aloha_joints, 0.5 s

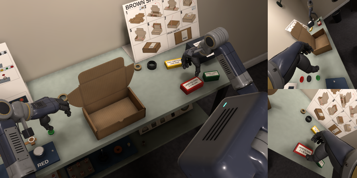R joints 49 66 -44 78 49 -97 3, 564 -366 907, -17 0 -99, 98 4 -17, 60, tips 15 9 124, 21 85 125, 4 85 125, -13 85 122, -27 87 109. L joints 41 73 -42 59 94 -99 -62, 570 241 952, 5 -20 -98, -22 95 -21, 62, tips 15 -8 124, 21 -85 125, 4 -85 125, -12 -86 122, -28 -88 109. Torso joints 468. Base. Camera -47 258 1758, 57 -31 -76, -50 -87 -2
[0.712, 1.271, -0.737, 1.021, 1.645, -1.723, -1.087, 0.65, 0.015, -0.008, 0.124, 0.021, -0.085, 0.125, 0.004, -0.085, 0.125, -0.012, -0.086, 0.122, -0.028, -0.088, 0.109, 0.861, 1.157, -0.770, 1.354, 0.849, -1.684, 0.050, 0.63, 0.015, 0.009, 0.124, 0.021, 0.085, 0.125, 0.004, 0.085, 0.125, -0.013, 0.085, 0.122, -0.027, 0.087, 0.109, 0.468, 0.000, 0.000, 0.000]

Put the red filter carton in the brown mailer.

[0.712, 1.271, -0.737, 1.021, 1.645, -1.723, -1.087, 0.65, 0.015, -0.008, 0.124, 0.021, -0.085, 0.125, 0.003, -0.086, 0.126, -0.012, -0.086, 0.122, -0.028, -0.089, 0.110, 0.890, 1.072, -0.798, 1.383, 0.814, -1.636, 0.018, 0.68, 0.015, 0.006, 0.124, 0.021, 0.087, 0.125, 0.004, 0.088, 0.125, -0.013, 0.088, 0.122, -0.027, 0.089, 0.109, 0.468, 0.000, 0.000, 0.000]
